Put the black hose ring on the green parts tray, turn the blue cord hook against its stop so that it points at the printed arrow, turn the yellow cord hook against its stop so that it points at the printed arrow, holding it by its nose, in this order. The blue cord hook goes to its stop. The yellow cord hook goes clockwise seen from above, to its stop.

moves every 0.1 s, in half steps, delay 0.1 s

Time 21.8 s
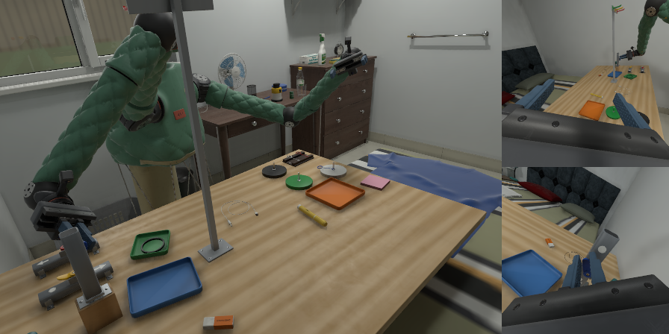C525 R410594368572521434463430439016e439503473 L584546548465507407415539535110e541623673

R508514507453486543500
R507516505454486545500e568582505
R505516503453486543500
R503516500453486543500
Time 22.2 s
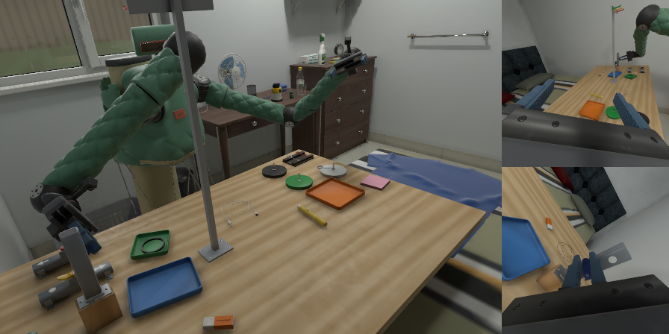C525 R412597370572521434493407463016e450515474 L584546548465507407415539535110e541623673

R502518499453484543500
R500518497453482543500e547600501
R498518494452482546500e537602498
R494516492454482545500
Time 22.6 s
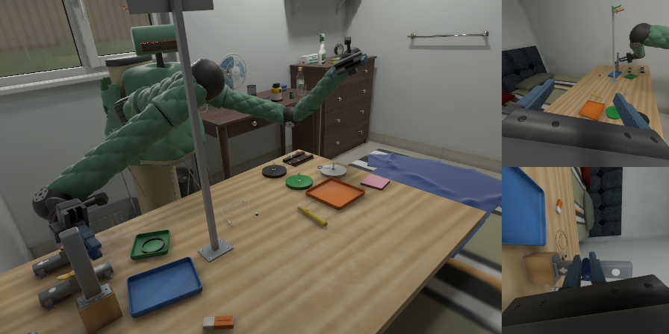C525 R412601370574521436531405504016e462540473 L584546548465507407415539535110e541623673

R493512491454482545500
R491512489452482546500
R490510488454482545500e522602505
R489506486455484546500e515602506
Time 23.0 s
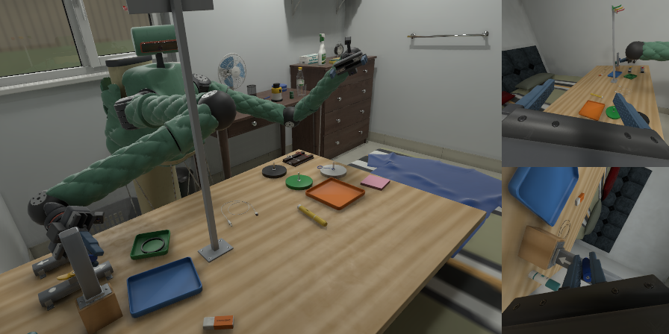C525 R411605369575525439555425537016e466558473 L584546548465507407415539535110e541623673

R486504486453484547500e512604508 Le499502493
R486500486454486545500
R486496486454488539500
R487494487459490535500
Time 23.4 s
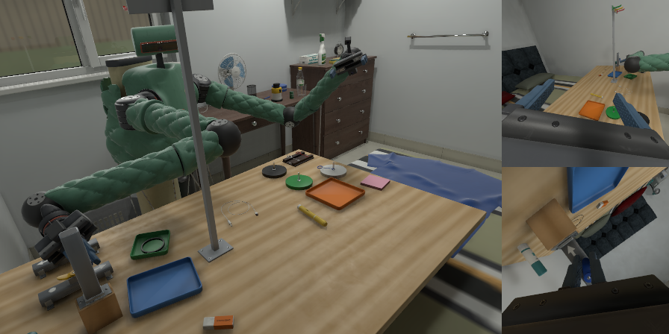C525 R408607367573531439568465564016e468579473 L584546548465507407415539535110e541623673

R490492490467492526500e500560510
R492490493478496517500e502534509
R493490495488498510500
R498490497494500502500
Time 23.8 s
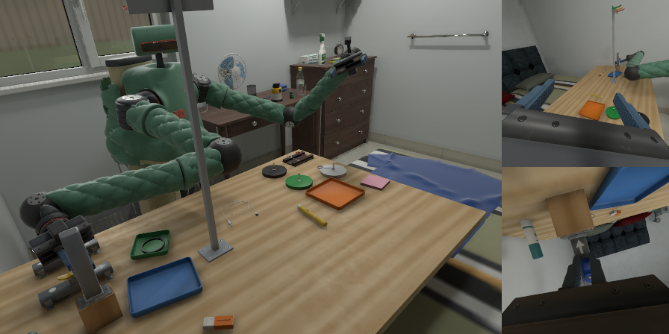C525 R406608365571532437568496574016e467592474 L584546548465507407415539535110e541623673

hold
hold
R496490498
R495490497
hold
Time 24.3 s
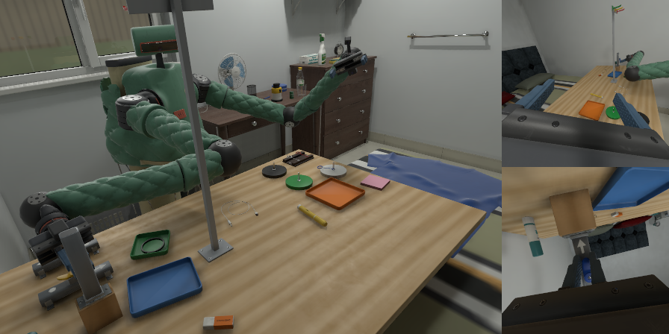C525 R406608365570532437567499574016e467594474 L584546548465507407415539535110e541623673

hold
R498490497499502498516
hold
hold
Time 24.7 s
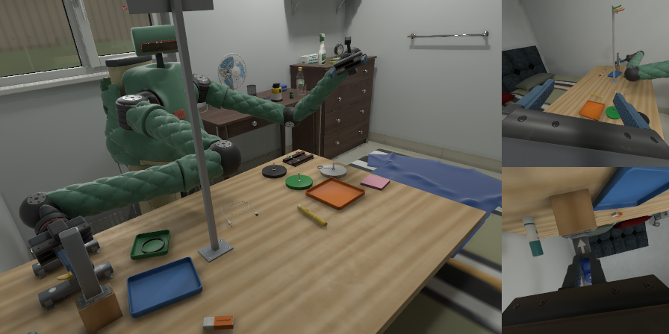C525 R406608365571532437567499574016e467594474 L584546548465507407415539535110e541623673

hold
R495496504499500498500
R485494520
R472492532503502498500
